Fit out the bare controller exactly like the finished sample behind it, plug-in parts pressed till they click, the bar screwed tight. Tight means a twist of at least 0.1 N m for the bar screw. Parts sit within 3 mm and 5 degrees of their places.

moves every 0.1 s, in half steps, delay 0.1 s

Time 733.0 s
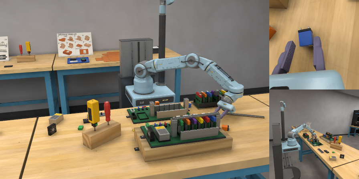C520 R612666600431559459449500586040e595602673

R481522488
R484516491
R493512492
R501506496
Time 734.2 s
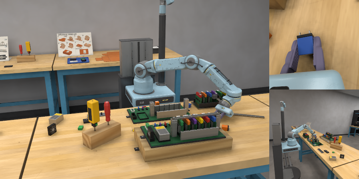C520 R609670596431559458448500585028e594604670

hold
hold
hold
R496478506501502496500
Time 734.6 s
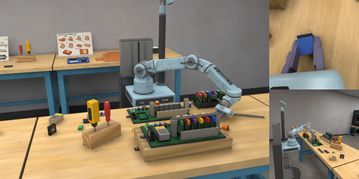C520 R609670596431559458448500585027e594603670

R491454516504502492500
R481430532509504484500
R474424547515506476500
R466418554517508471500
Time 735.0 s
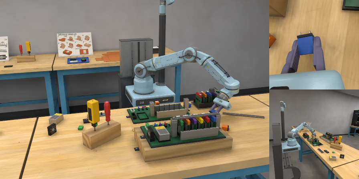C520 R606660601436567462450500586027e590591672

R464424559517508469500
R458446561517508469500
R448466565517508469500
R438482572518508466500
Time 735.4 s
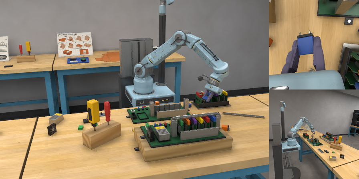C520 R597646615452584474454501589027e575565677

R430492579520508461500
R425496581521510457500
R425500575520510455500
R426502566518510455500
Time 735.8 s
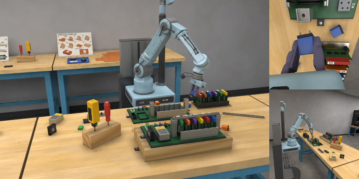C520 R582644631477597490460501592027e553546683

R427502559518510455500
R434504548518510455500
R442506535515508459500e426480513
R448506527515508463500
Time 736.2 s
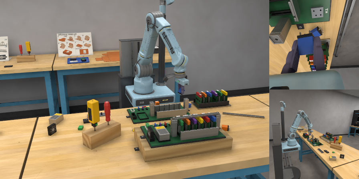C520 R567644643509600503467501594027e531536688

R456514520513508464500
R461524509512508462500
R468534500511508460500
R475546494511508458500
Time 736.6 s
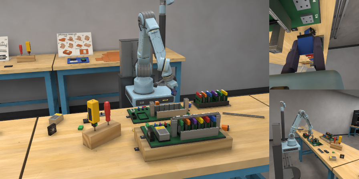C520 R558648647536593510472500596027e517536686

R478556491511508460500
R487552492506506475500
R497536497
R500518500501500497500
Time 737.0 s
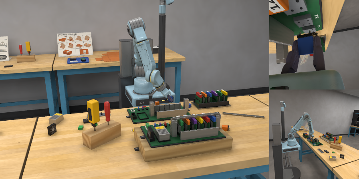C520 R554659645557581513477500597027e501545670

R499506498502500499500
hold
hold
R500504500
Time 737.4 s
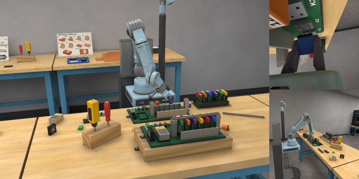C520 R554660645557581514477500597027e499547667

R501506497
R501506497
R500506500
R500506500
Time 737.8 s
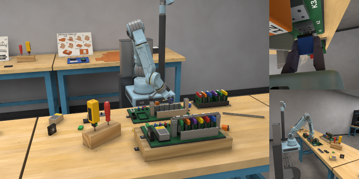C520 R554661645557581514477500597027e499548666

R500508500
R500508500
R500506500
R502508499
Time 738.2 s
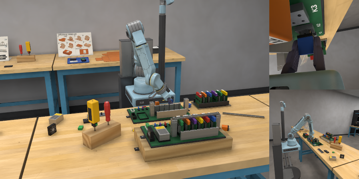C520 R554663645557581514477500597027e499549665

R500510500
R500512500
R500514500
R502516499
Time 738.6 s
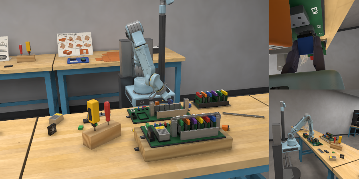C520 R554663645558580513477500597027e498550664

R502516499
R502518499
R500514500
hold
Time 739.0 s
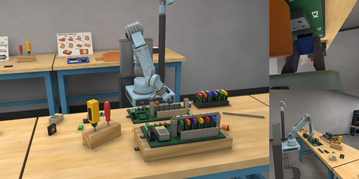C520 R554664645558581513477500597027e497551663

hold
R502508499
R502502499
hold
hold
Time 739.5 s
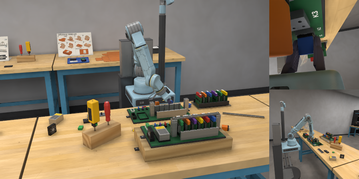C520 R554664645557581513477500597027e498551663

R500502500500500500513
hold
hold
hold
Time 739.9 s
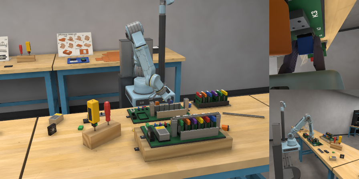C520 R554664645557581513478500597037e498550663

hold
R499498503
R498492505
R493480505
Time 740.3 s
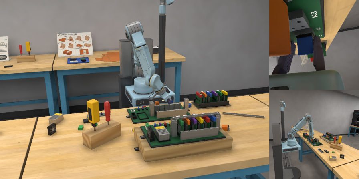C520 R554664646557581513477500597040e498550664

R491470499
R489464498
R490460497501502502500
R510466499499514509500
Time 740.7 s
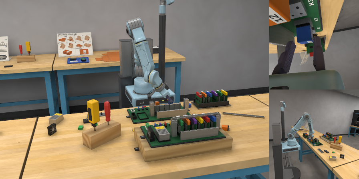C520 R552657646557581513478500597040e499546670

R532478500497526516500
R542486500498534520500
R545490501499536522500
R543494502499536522500
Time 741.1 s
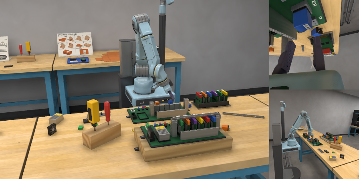C520 R559653645548587502498499600040e508539679

R539498501501532521500
R533500503502530518500e559492524
R533500503504530518500e556496521
R532502501504530518500e559500522
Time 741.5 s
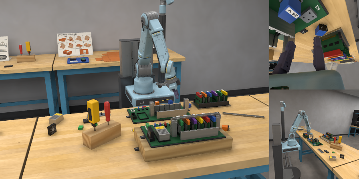C520 R566652646536593493519500598040e522536686

R535502503506528517500e560502521
R535500505506530517500e560504521
R535504505506532517500e561508517
R544512506511538519500e569516510
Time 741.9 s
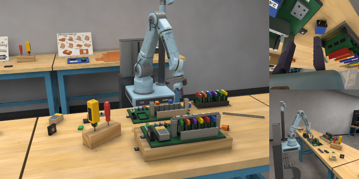C520 R574652647520597491543500590040e535536690

R549522506514542521500e580526504
R542536506513538519500e581534495
R536542506512530515500e570536488
R527538505508522512500e552530486
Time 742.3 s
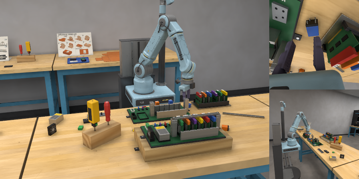C520 R584658649504600497567500575040e551542691

R516524503505514507500e533520491
R507512502
hold
R500500500500500500500
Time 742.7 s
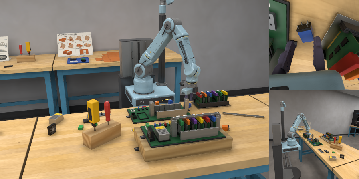C520 R587663649500600500573500569040e559546689

hold
R500506500
R499522503499498498500
R499536503
R498536501500498500500
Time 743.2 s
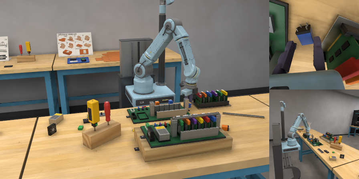C520 R587666649500600500572500569040e560547688

R497528499
R497516499
R497506497
hold
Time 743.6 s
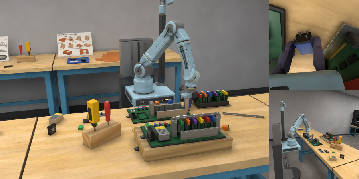C520 R586671649500600500572500570040e562551684

hold
R500500500500500500460
hold
hold
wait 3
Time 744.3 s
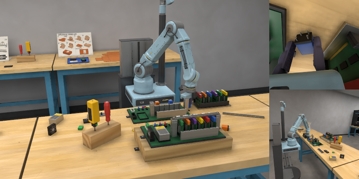C520 R586671649500600500572500570036e562551684

hold
hold
hold
hold
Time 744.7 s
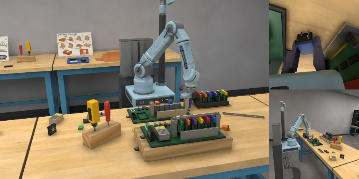C520 R586671649500600500572500570027e562551684

R500478500
R502456499
R504452492500498500500
R505462479500494500500
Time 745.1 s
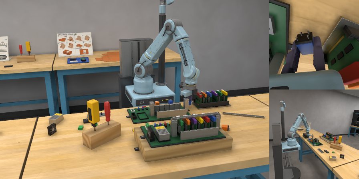C520 R586666649500600499572500569027e560548687

R508476457500488500500
R514488436500484500500
R518498418501480502500
R520502412501476502500
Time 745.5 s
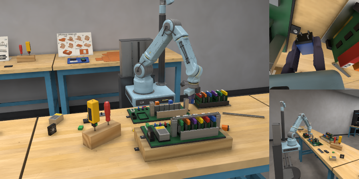C520 R589661638500600500564500576027e558548684

R519506426500480500500
R514516442500486500500
R508530470500492500500
R504542486
